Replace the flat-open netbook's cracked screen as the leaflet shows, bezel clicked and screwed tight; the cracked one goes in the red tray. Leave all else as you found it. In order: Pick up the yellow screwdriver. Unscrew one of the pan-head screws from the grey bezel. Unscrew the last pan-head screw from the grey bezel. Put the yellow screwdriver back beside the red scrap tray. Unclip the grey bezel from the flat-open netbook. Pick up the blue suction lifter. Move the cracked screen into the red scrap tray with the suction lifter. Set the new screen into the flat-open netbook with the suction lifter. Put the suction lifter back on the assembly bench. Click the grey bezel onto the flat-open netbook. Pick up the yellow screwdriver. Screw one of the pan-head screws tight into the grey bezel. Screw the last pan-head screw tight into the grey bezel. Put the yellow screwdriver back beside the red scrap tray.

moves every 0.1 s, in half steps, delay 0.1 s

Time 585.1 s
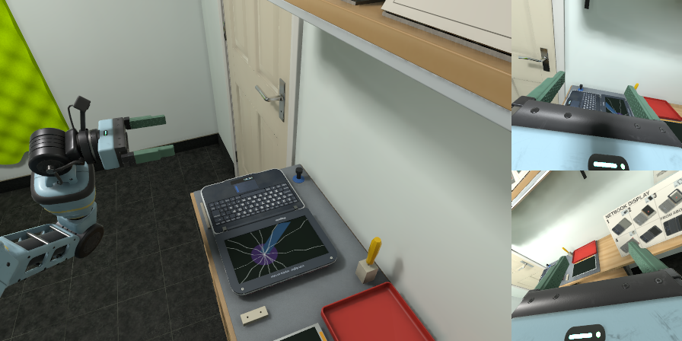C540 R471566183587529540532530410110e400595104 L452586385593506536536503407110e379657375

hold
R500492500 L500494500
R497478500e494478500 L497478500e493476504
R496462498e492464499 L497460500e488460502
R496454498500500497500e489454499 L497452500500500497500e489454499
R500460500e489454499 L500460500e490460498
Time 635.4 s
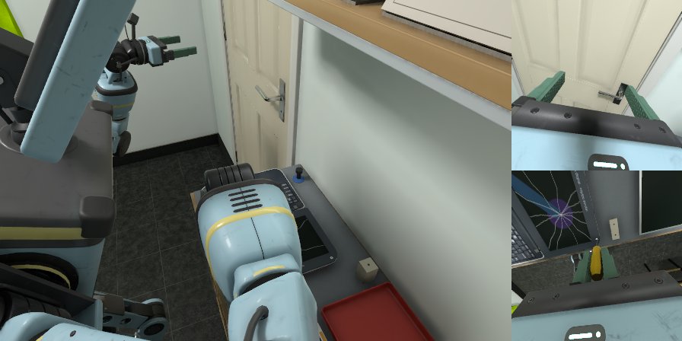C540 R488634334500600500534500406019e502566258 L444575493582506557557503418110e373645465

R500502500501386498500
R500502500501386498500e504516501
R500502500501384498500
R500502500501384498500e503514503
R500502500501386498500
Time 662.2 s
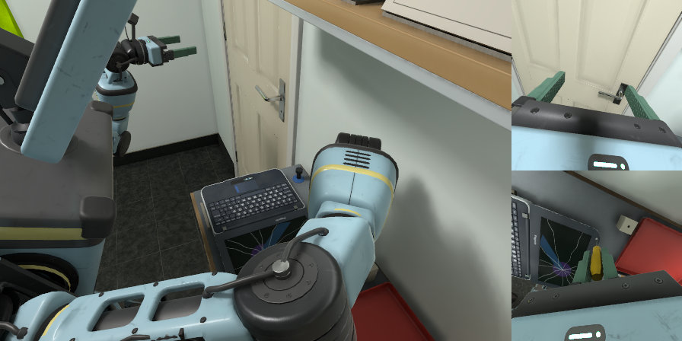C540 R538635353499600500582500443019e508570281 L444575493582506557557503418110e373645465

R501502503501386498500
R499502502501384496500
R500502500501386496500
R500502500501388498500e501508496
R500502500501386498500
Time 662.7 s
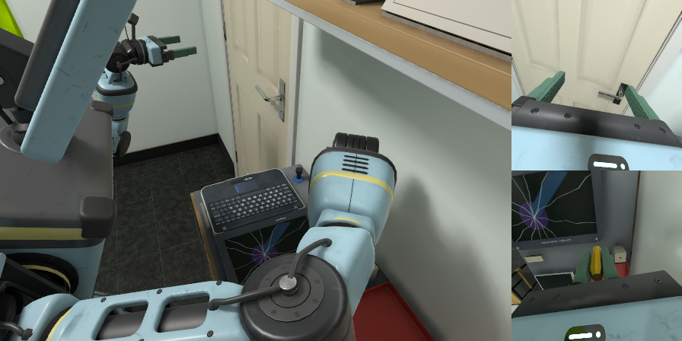C540 R538635353500600499588500547019e509573281 L444575493582506557557503418110e373645465

R500502500501386498500
R500502500501384498500
R500502500501384498500e501508496
R500502500501386498500
R500500500501394498500
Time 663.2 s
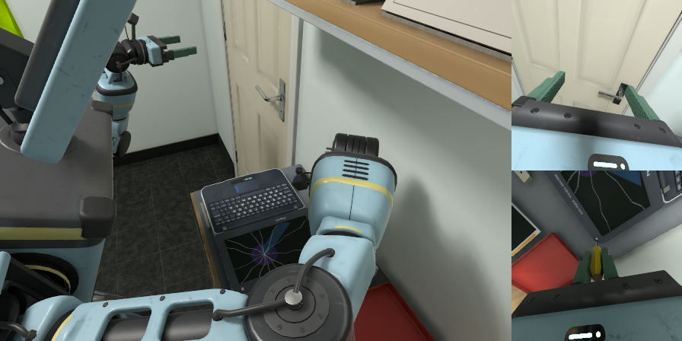C540 R538635353500600500499500600019e509576280 L444575493582506557557503418110e373645465

R500494500500440500500
R500488500500494500500
R499488502500550500500
R499496502499592502500e497484503
R500500500501610503500
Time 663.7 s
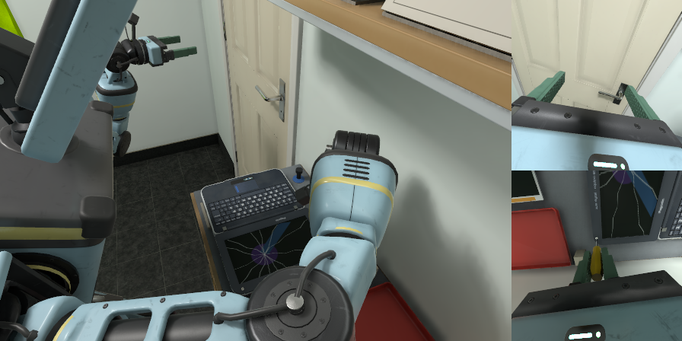C540 R538633353500600500458500591019e509576280 L444575493582506557557503418110e373645465

R501498503501612503500
R502500501499614502500
R501498503499614502500e498488506
R501500503500612500500
R502500501500614500500
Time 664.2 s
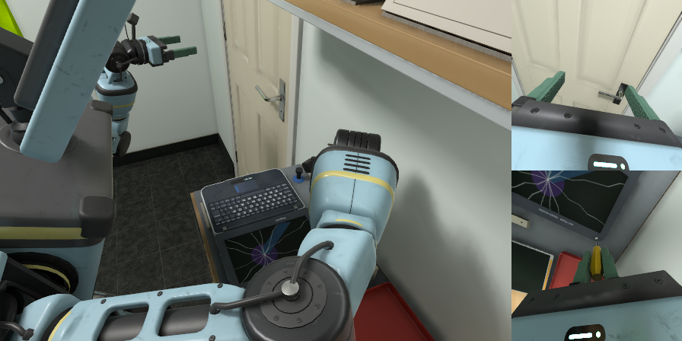C540 R538633353500600500559500581019e509573281 L444575493582506557557503418110e373645465

R501502498501614503500e497486503
R503498499501614503500
R503498499499614502500
R503498499500612500500
R501502498500612500500e497486503
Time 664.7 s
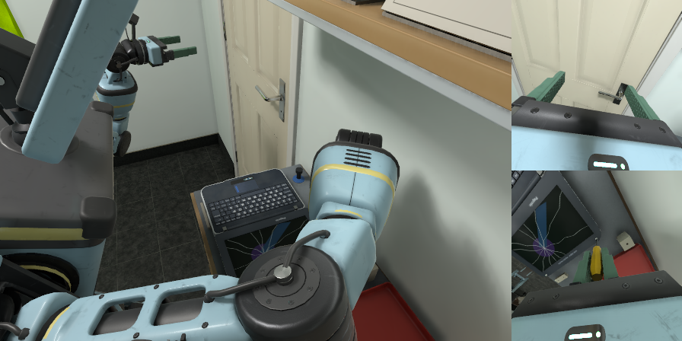C540 R538633353500600500600500496019e508570281 L444575493582506557557503418110e373645465

R501500498501612503500
R500498500501614503500
R500500500499614502500e493480506
R498502499499612502500
R499500497499612502500
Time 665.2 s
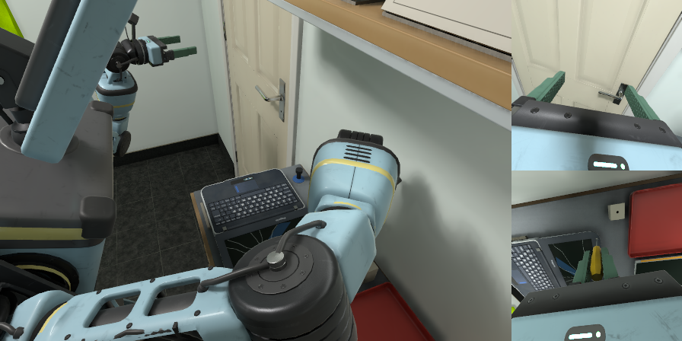C540 R539633353500600500544500410019e507566282 L444575493582506557557503418110e373645465

R499502497499614502500
R498502499499614502500e492480505
R498502499501614503500
R498502499501604503500
R498502499499564502500
